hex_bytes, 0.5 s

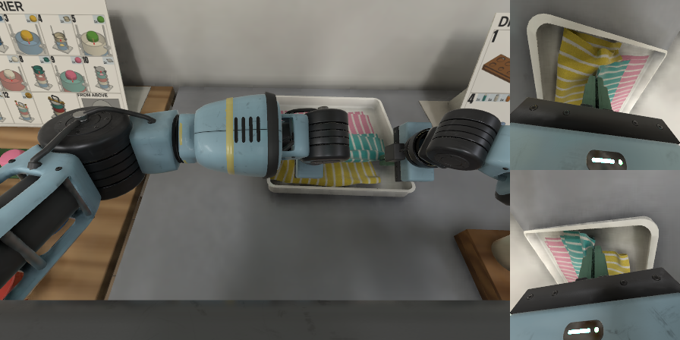R 309 445 340, 1 87 49, -2 49 -87, 2. L 106 439 348, 2 86 52, 3 -52 86, 2. Base. Head 0 55. Camera 485, 0 82 57, 100 0 0

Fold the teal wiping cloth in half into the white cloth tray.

7FE866826800800800F8C7F97B3805800800800F8D800800800800800
